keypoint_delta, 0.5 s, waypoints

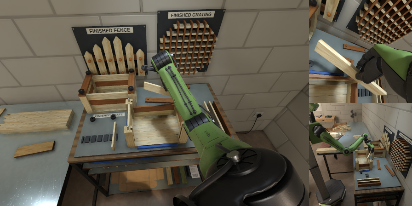R 65 510 584, 8 99 -13, 33 9 94, 5, tips 15 37 124, 23 57 125, 7 57 125, -10 42 56. Base. Head -35 47. Camera 1603, 0 73 68, 100 0 0

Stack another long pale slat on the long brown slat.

R440500481524501520508498513t501511496i499494498m500495498r500500500 B500500500
